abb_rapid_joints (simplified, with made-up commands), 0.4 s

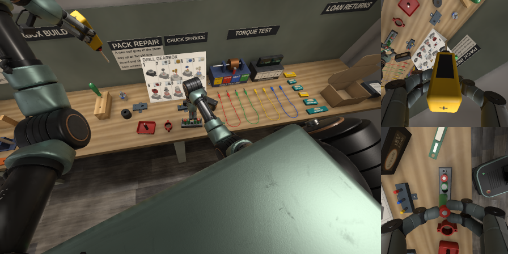R joints 19 1 84 -1 -99 -160, 536 -249 133, 5 -3 -100, -94 34 -6, 9, tips 0 -15 130, 12 11 131, -12 10 131. L joints 68 -12 74 15 -108 -143, 706 55 583, 47 -41 -78, 86 39 32, 36, tips 0 27 145, 12 -26 146, -12 -26 146. Torso joints 935. Base. Camera 119 -30 818, 44 -22 -87, -45 -89 0
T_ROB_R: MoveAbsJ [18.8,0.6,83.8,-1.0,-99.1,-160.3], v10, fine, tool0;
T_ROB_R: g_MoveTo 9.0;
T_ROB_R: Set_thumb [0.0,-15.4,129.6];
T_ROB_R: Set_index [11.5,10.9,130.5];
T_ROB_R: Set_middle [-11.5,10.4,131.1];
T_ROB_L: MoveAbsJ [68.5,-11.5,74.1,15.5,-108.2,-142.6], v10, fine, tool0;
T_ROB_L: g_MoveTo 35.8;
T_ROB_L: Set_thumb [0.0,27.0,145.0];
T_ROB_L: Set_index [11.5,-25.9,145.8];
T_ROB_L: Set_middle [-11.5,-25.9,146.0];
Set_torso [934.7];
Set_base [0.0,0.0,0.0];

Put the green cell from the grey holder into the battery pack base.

T_ROB_R: MoveAbsJ [15.9,-0.5,79.0,-3.8,-88.7,-160.1], v150, fine, tool0;
T_ROB_R: g_MoveTo 0.0;
T_ROB_R: Set_thumb [0.0,-9.4,127.2];
T_ROB_R: Set_index [11.5,4.9,126.6];
T_ROB_R: Set_middle [-11.5,3.5,127.1];
T_ROB_L: MoveAbsJ [68.6,-11.5,74.0,15.6,-108.2,-142.6], v20, fine, tool0;
T_ROB_L: g_MoveTo 20.9;
T_ROB_L: Set_thumb [0.0,0.2,134.1];
T_ROB_L: Set_index [11.5,-4.8,139.0];
T_ROB_L: Set_middle [-11.5,-5.2,139.4];
Set_base [0.1,0.0,0.0];
